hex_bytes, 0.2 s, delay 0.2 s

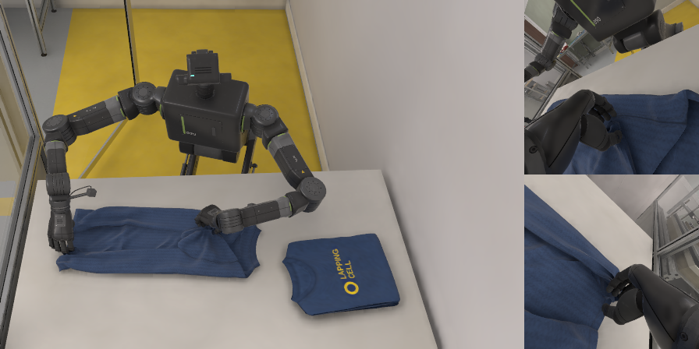R -518 1634 1053, -1 100 7, 10 7 -99, 22, tips 15 28 124, 21 65 126, 4 65 125, -12 66 122, -28 68 109. L -47 1633 1145, -5 100 7, 59 9 -80, 28, tips 15 -26 124, 21 -68 125, 4 -69 125, -12 -69 122, -28 -71 109. Base. Camera 2465, 6 76 65, 100 -8 0

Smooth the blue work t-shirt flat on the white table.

7FE7FD81B800800800C4E80080080080080080080080080080080080080080080080080881E800800800B51800800800800800800800800800800800800800800800800800800
